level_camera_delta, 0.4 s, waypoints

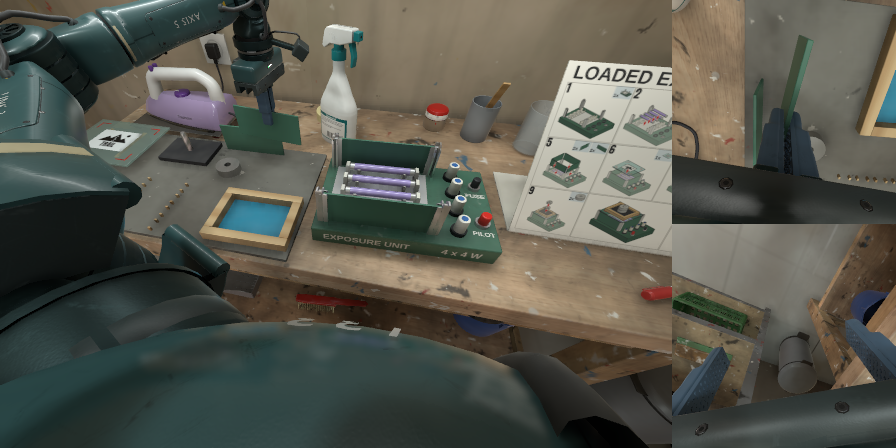R 450 267 -81, 1 100 0, -42 0 91, 110. L -145 300 553, 0 100 1, -33 0 -95, 3. Base. Head 36 50. Camera 429, 0 77 64, 100 0 0

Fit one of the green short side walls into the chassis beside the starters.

R500500500 L565454466500531502497 B500500500 E499500
